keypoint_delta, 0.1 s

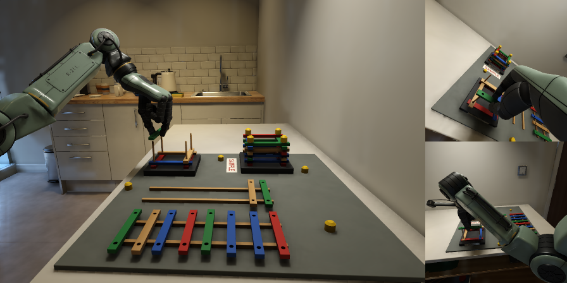R -161 166 736, 0 100 -1, 99 0 -12, 1, tips 20 42 148, 22 69 151, 8 54 76, -14 52 67. Base. Camera 284, 0 26 96, 100 2 0

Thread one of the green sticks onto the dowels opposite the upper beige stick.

R500507500505500500496500501t502513496i502487496m500499500r500499501 B500500500
